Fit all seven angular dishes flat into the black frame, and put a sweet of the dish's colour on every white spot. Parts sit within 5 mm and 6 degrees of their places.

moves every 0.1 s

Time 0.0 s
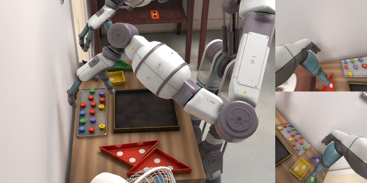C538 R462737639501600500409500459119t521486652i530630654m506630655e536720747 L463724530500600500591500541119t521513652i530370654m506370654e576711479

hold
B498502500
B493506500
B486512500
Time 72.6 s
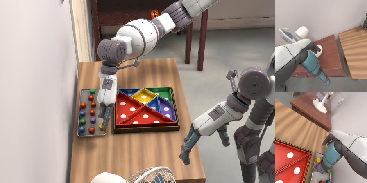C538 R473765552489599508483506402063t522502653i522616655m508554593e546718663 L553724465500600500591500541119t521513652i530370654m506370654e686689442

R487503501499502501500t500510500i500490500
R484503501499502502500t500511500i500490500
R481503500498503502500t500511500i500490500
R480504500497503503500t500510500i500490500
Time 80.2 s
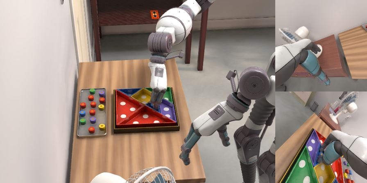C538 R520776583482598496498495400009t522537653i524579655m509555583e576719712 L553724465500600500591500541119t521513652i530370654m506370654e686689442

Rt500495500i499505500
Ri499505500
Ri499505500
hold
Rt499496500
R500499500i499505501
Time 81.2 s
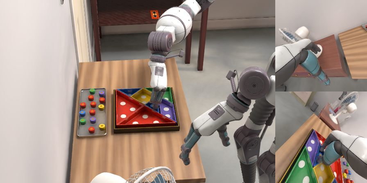C538 R520774583482598496498495400009t521538653i523580655m509554589e576719713 L553724465500600500591500541119t521513652i530370654m506370654e686689442

R500487500t500497500i500501500m500500503
R495484500m500499504
R488485501500501500500m500500503
R476488503499502499500m500501501
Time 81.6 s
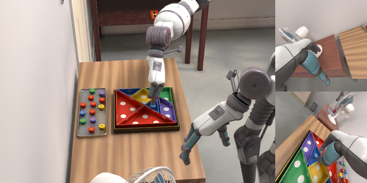C538 R517768583482598496497495400013t521535653i523582654m509554592e574717713 L553724465500600500591500541119t521513652i530370654m506370654e686689442

R461492505499504497500m500501501
R447495506499506496500
R439498506499508495500
R436500507499510495500
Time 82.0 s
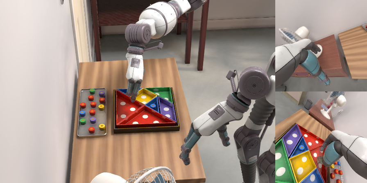C538 R495766586488599496488494401013t521535653i523582655m509554593e566715708 L553724465500600500591500541119t521513652i530370654m506370654e686689442

R436500507499511494500
R436500507499510494500
R435501507500510495500
R440506507500509496500
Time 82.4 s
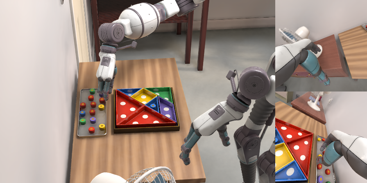C538 R468767589497600496473495404013t521535653i523582655m509554593e556714696 L553724465500600500591500541119t521513652i530370654m506370654e686689442

R449512505500506497500
R464516504501504498500
R480516503
R492513502
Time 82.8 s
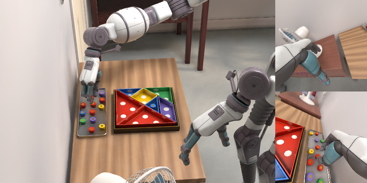C538 R454773590500600496468496405013t521535653i523582655m509554593e549713685 L553724465500600500591500541119t521513652i530370654m506370654e686689442

R498506501500501501500
hold
hold
hold
hold
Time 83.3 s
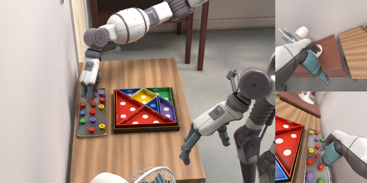C538 R454774590499600496467496406013t521535653i523582655m509554593e549714685 L553724465500600500591500541119t521513652i530370654m506370654e686689442

R500503500
R500507500
R501511500
R500513500
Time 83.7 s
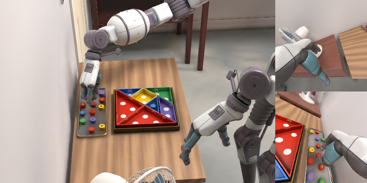C538 R454776590499600496467496406013t521535653i523582655m509554593e550714684 L553724465500600500591500541119t521513652i530370654m506370654e686689442

R500512500
R500509500500500501500
hold
hold
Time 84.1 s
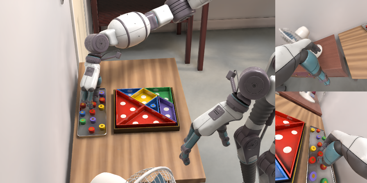C538 R454780590499600496467496406013t521535653i523582655m509554593e551716683 L553724465500600500591500541119t521513652i530370654m506370654e686689442

hold
Rt500502500i500498500
Rt500503500i500496500
hold
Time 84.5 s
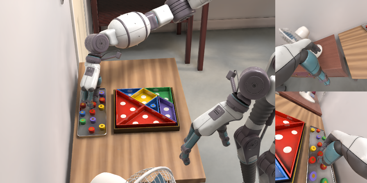C538 R454780590498600496467496406010t521537653i523580655m509554593e551716683 L553724465500600500591500541119t521513652i530370654m506370654e686689442

Rt500503500i500496500
Ri500496500
Rt500501500i500498500m500500499
Rt500503499i500497498m500500496
hold
R500497500t501505499i501495499m500500496
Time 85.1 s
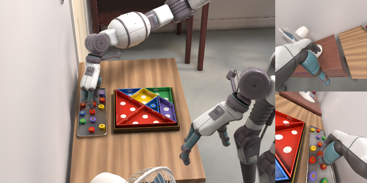C538 R454780590498600496467496406008t521537653i524578654m509555589e551716683 L553724465500600500591500541119t521513652i530370654m506370654e686689442

R500491500m500500496
R501484500500499500500m500500496
R504478500500498500500m500500496
R513477501500494499500t500505499
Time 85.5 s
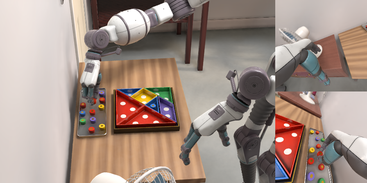C538 R455774590498600496468496405008t522538653i524577655m509555584e550714685 L553724465500600500591500541119t521513652i530370654m506370654e686689442

R526481501500488499500
R537489502500481500500
R545495502500475500500
R546499501500475499500
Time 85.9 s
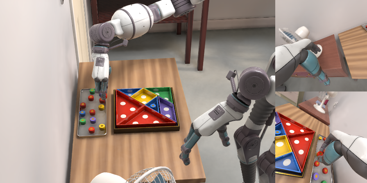C538 R469768591499600496493496400008t521538653i524577655m509555583e552713692 L553724465500600500591500541119t521513652i530370654m506370654e686689442

R544501501500478498500
R537504501500483498500
R525505501500490499500
R514505501500495499500
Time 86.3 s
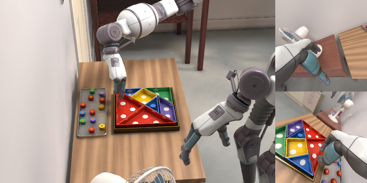C538 R484769591500600496517496402008t521538653i524577655m509555583e555713696 L553724465500600500591500541119t521513652i530370654m506370654e686689442

R507503500
hold
hold
hold
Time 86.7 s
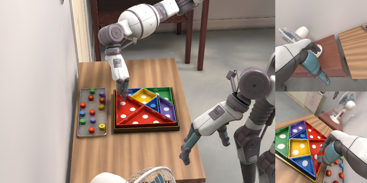C538 R486770592501600496519496402008t521538653i524577655m509555583e556713696 L553724465500600500591500541119t521513652i530370654m506370654e686689442

R500503500
R500507500
R500513500500501499500
R500515500
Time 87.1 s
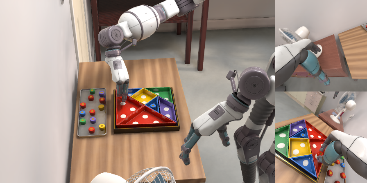C538 R486773591502600496518495402008t521538653i524577655m509555583e556714696 L553724465500600500591500541119t521513652i530370654m506370654e686689442

R500513500
R500509500
R500505500
hold
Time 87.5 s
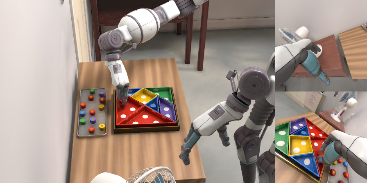C538 R486777592502600496518495402008t521538653i524577655m509555583e557716695 L553724465500600500591500541119t521513652i530370654m506370654e686689442

hold
hold
R500501500t500502500i500498500
Rt500499500i500499500
R500501500i500501500
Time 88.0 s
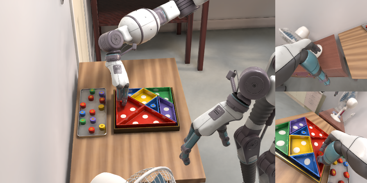C538 R486777592502600496518495402010t521536653i524578655m509555583e557716695 L553724465500600500591500541119t521513652i530370654m506370654e686689442

hold
Rt500499500i500501500
Ri500502500
R500499500t500496500i499503500
R500497500t500497500i499504500m500500501
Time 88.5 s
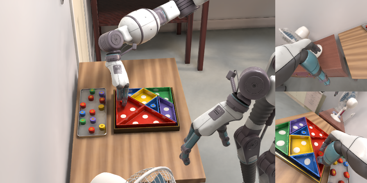C538 R486777592502600496518495402013t521534653i523581655m509555583e557716695 L553724465500600500591500541119t521513652i530370654m506370654e686689442

R500492500m500499504
R500486500m500498505
R499480499m500498505
R496478499500501500500m500500503
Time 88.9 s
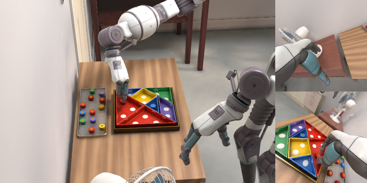C538 R486771591502600496518495402014t521533653i523583655m509552589e556714696 L553724465500600500591500541119t521513652i530370654m506370654e686689442

R487482495500504500500m500500503
R477489490500507500500m500501502
R468495485500513500500m500501502
R460497483500519500500
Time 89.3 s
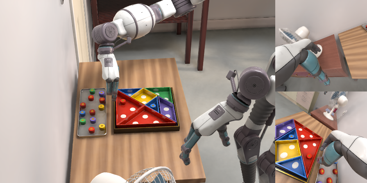C538 R475767587502600496504496400015t521533653i523583655m509553591e552713691 L553724465500600500591500541119t521513652i530370654m506370654e686689442

R457500481500523500500m500501502
R457503481500524501500
R463509483501520502500e491500477
R469513486500515502500
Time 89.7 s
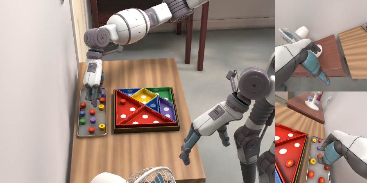C538 R458769579501600496474497404015t521533653i523583655m509554593e547713680 L553724465500600500591500541119t521513652i530370654m506370654e686689442

R480516492500510502500
R492517496500505501500
R498510499500502501500
hold
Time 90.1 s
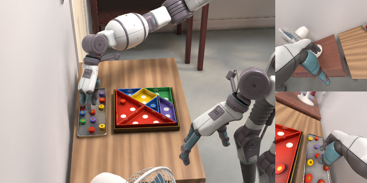C538 R454774578500600496467496406015t521533653i523583655m509554593e547715676 L553724465500600500591500541119t521513652i530370654m506370654e686689442

hold
hold
R500501500
hold
R500502500
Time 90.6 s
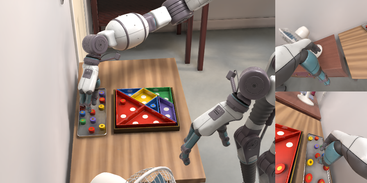C538 R454774578499600496467496406015t521533653i523583655m509554593e547715676 L553724465500600500591500541119t521513652i530370654m506370654e686689442

R500505499
R500508499
R500512500
R500512501
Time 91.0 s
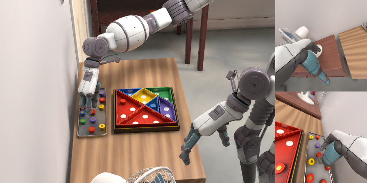C538 R454778578499600496467496406015t521533653i523583655m509554593e547716675 L553724465500600500591500541119t521513652i530370654m506370654e686689442

R501510500
R500506500500500501500
hold
hold
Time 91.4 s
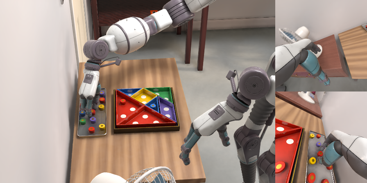C538 R454780578499600496467496406015t521533653i523583655m509554593e548717674 L553724465500600500591500541119t521513652i530370654m506370654e686689442

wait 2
Rt500503500i500495500
Rt500504500i500494500
Rt500504500i501494500
Rt500503501i501493500
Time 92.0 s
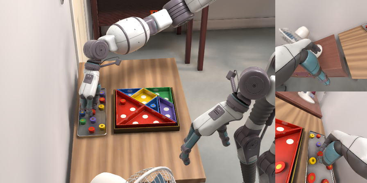C538 R454780578499600496467496406010t521536653i523578655m509554593e548717674 L553724465500600500591500541119t521513652i530370654m506370654e686689442

Rt500499500i500498499
Rt501503499i501495498m500500498
Rt501505498m500499496
Rt501506499i501495499
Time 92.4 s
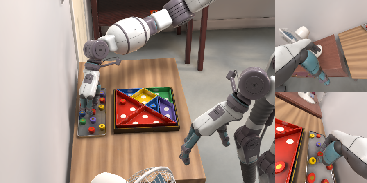C538 R454780578499600496467496406009t521536653i524576655m509554591e548717674 L553724465500600500591500541119t521513652i530370654m506370654e686689442

R500497500m500500496
R500492500m500500496
R501484499m500500496
R503478499
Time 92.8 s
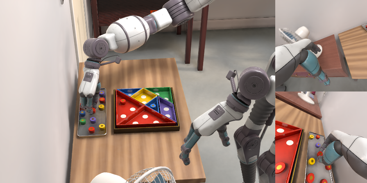C538 R454777578499600496467496406008t521537653i524576655m509554586e548716675 L553724465500600500591500541119t521513652i530370654m506370654e686689442

R512477498500501500500m500501497
R525481495500503500500
R539488492500505499500
R549494490500506499500
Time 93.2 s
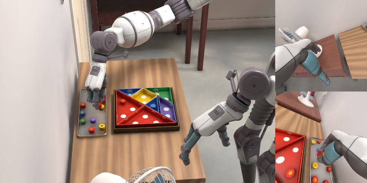C538 R464769576499600496463496407008t521537653i524576655m509555583e551716682 L553724465500600500591500541119t521513652i530370654m506370654e686689442

R552498489500506500500
R547501490500506500500
R536503492
R525505494500502499500
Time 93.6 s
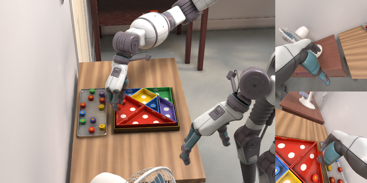C538 R484769572498600496456496410008t521537653i524576655m509555583e560722689 L554724465500600500591500541119t521513652i530370654m506370654e686689442

R514505496
hold
hold
hold
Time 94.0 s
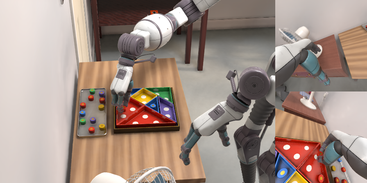C538 R487770571498600497455496411008t521537653i524576655m509555583e562723689 L553724465500600500591500541119t521513652i530370654m506370654e686689442

R500504500
R500508500
R500513500499500500500
R500515500
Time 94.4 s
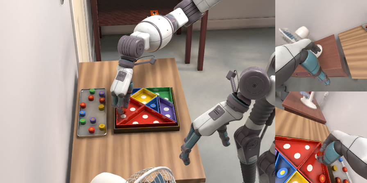C538 R487773570499600496455496411008t521537653i524576655m509555583e562724689 L553724465500600500591500541119t521513652i530370654m506370654e686689442

R500514500
R500510500
hold
R500502500
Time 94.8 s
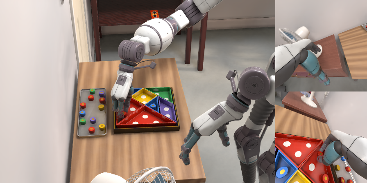C538 R487777570499600496455496411008t521537653i524576655m509555583e564725688 L553724465500600500591500541119t521513652i530370654m506370654e686689442

hold
hold
Rt501504499i500497499
R500501500t500501500i500499500
Rt500499500i500501500
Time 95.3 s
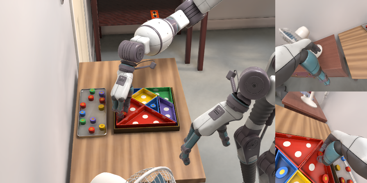C538 R487778570499600496455495411009t522536653i524577655m509555583e564725688 L553724465500600500591500541119t521513652i530370654m506370654e686689442

hold
Rt500499500i500501500
Rt500499500
R500499500t500496500i500503500
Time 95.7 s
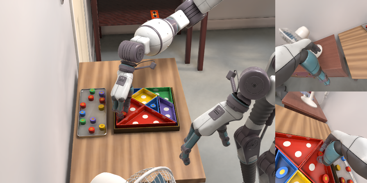C538 R487778570499600496455496411011t521535653i524578655m509555583e564725688 L553724465500600500591500541119t521513652i530370654m506370654e686689442

R500497500t500494500i499504500
R499491500t500496500i499505500m500500502
R499486500t501500500m500500506
R499481500t500502500m500500507
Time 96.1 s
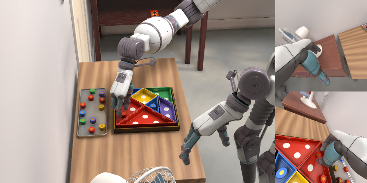C538 R487773570498600496455495411017t522531653i523584655m509554587e563724689 L553724465500600500591500541119t521513652i530370654m506370654e686689442

R498479499m499500506
R489483493499502499500
R478489486498504498500m500500502
R467494480498507497500
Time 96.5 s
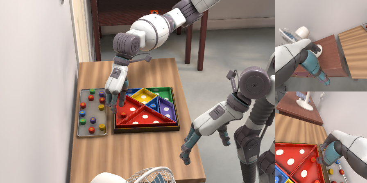C538 R481767567500600494451495413016t521532653i523584655m509554592e559723685 L554724465500600500591500541119t521513652i530370654m506370654e686689442

R459497476497510496500m500500501
R456500473496513495500
R456503474496513494500
R461509477496511496500
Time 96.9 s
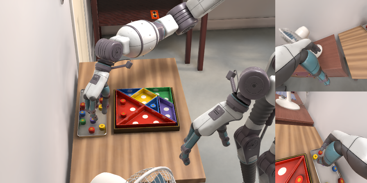C538 R463767556508599488437495423016t521532653i523584655m508554592e552722668 L553724465500600500591500541119t521513652i530370654m506370654e686689442

R469514482497509497500
R482517489
R491514495500503500500
R497509498
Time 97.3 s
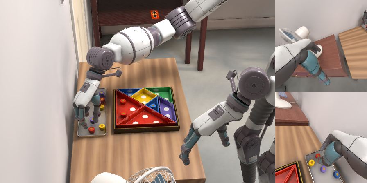C538 R456774551509599486431496427016t521532653i523584655m508554592e549721657 L553724465500600500591500541119t521513652i530370654m506370654e686689442

hold
hold
hold
hold
hold
